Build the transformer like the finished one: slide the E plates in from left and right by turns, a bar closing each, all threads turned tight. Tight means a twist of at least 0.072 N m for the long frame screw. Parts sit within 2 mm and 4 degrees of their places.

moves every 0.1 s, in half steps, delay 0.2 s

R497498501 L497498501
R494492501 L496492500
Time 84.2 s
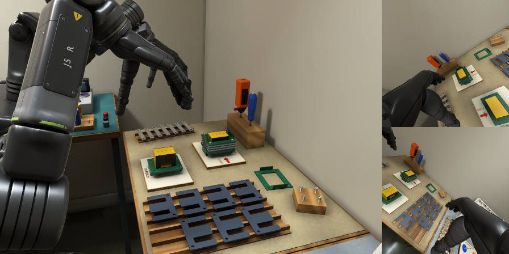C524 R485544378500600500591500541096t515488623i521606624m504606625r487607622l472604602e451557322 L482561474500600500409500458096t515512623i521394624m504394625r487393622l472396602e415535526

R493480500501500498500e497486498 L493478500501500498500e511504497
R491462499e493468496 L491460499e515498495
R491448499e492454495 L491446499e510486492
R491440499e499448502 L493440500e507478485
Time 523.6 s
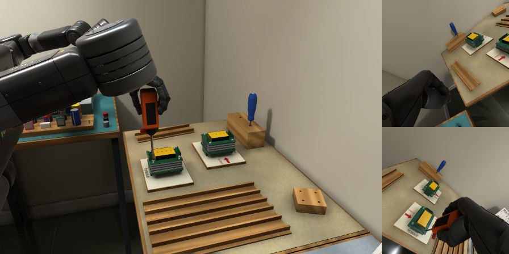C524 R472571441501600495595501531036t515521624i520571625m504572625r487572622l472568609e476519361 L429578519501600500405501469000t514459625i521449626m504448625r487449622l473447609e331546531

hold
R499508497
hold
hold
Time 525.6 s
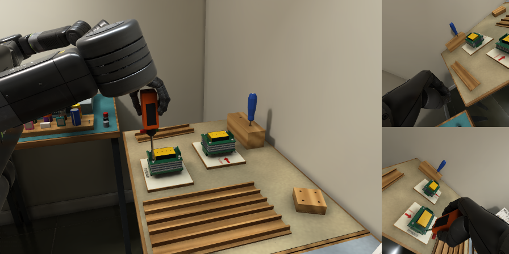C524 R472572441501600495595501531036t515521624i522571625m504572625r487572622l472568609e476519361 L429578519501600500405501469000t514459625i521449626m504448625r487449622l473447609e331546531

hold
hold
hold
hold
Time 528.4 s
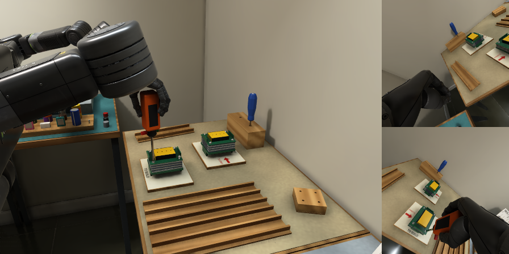C524 R472573442501600495595501532036t508520624i521569625m504572625r488576622l472568609e476520361 L429578519501600500405501469000t514459625i521449626m504448625r487449622l473447609e331546531

hold
Rt515541485
R500510496
R500510496499504502500t517541485r500493498
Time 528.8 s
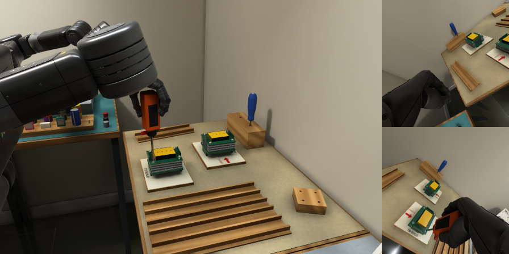C524 R472573441501600495595501532036t508520624i521569625m504572625r487576622l472568609e476520361 L429578519501600500405501469000t514459625i521449626m504448625r487449622l473447609e331546531

hold
hold
Rt518541484i498483495r500493499
hold
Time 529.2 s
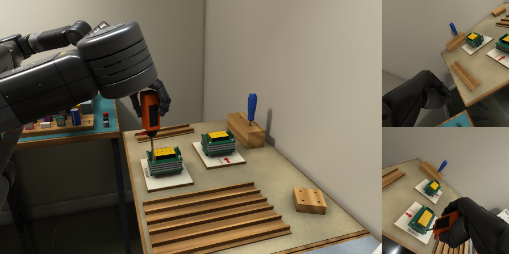C524 R472573441501600495595501532036t509520624i522569625m505573625r487577621l472568609e476520361 L429578519501600500405501469000t514459625i521449626m504448625r487449622l473447609e331546531

Rt519542484
hold
Rt520542484
hold
Rt521542484
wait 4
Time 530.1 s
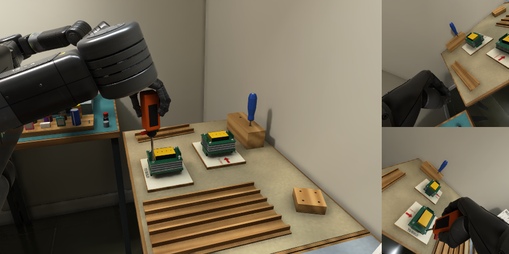C524 R472573441501600495594501533036t510520624i521569625m505573625r486576621l472568609e476520361 L429578519501600500405501469000t514459625i521449626m504448625r487449622l473447609e331546531

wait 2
R500510496499492502500
R499510494499476502500
R497510493499466502500
R496510495500464500500e506508468
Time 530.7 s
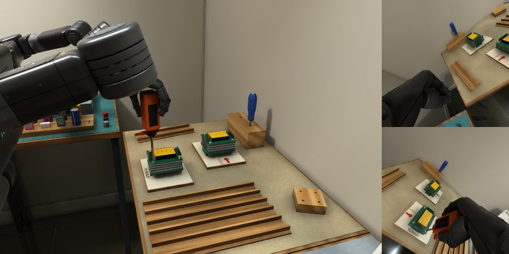C524 R472573441501600495594501535036t512520624i521569625m504573625r486576621l472568609e476520360 L429578519501600500405501469000t514459625i521449626m504448625r487449622l473447609e331546531

R496510495500462500500t514540484i499479494m499488497r501494499
R494510494499464502500
R496510495499476502500t508538485i499476493
hold
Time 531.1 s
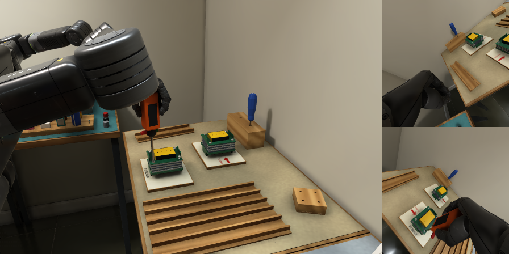C524 R472573441503600495581501558035t522522624i521573626m504572625r486572621l472568609e477522353 L429578519501600500405501469000t514459625i521449626m504448625r487449622l473447609e331546531

Rt502537485r501498500
hold
Rt500537486
hold
